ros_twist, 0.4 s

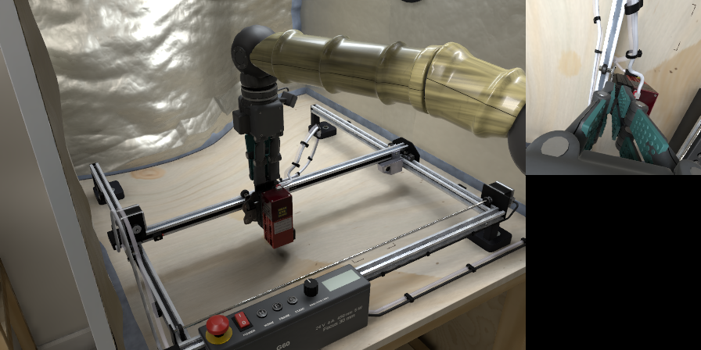R 1010 -19 170, -1 0 -100, -100 5 1, 8. Camera 267 352 649, 77 -38 -51, -47 -88 -5

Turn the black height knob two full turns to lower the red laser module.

twist: {linear: {x: 0.000, y: -0.001, z: -0.002}, angular: {x: -0.01, y: -0.01, z: -1.92}}
gripper: {position: 0.000}
